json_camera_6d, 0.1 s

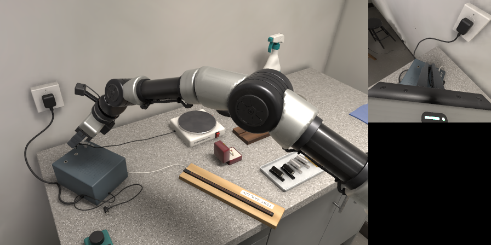R -330 56 902, -66 48 58, 26 -57 78, 10. Camera 713, 1 -81 -59
{"arm": {"position": [-0.330, 0.056, 0.902], "rotation": [-0.704, -0.662, -0.257, 0.258, -0.575, 0.776], "gripper": 0.010}}

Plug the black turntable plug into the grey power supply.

{"arm": {"position": [-0.333, 0.064, 0.906], "rotation": [-0.700, -0.670, -0.247, 0.274, -0.571, 0.774], "gripper": 0.000}}
